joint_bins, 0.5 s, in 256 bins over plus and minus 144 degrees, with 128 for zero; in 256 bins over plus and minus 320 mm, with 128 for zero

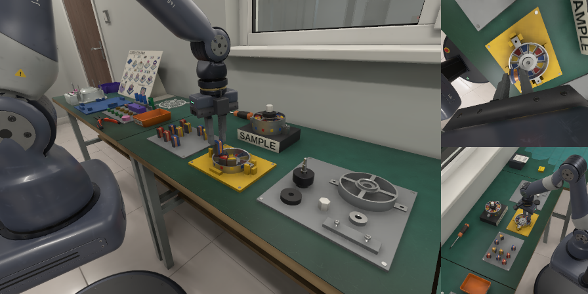R joints -2 28 104 0 47 93, 433 10 95, 0 0 -100, 100 -2 0, 23. Torso joints 428. Base. Camera 174 -464 343, 44 78 -45, 85 -52 -6

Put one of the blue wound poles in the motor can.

128 130 129 129 125 127 0 128 128 128 128
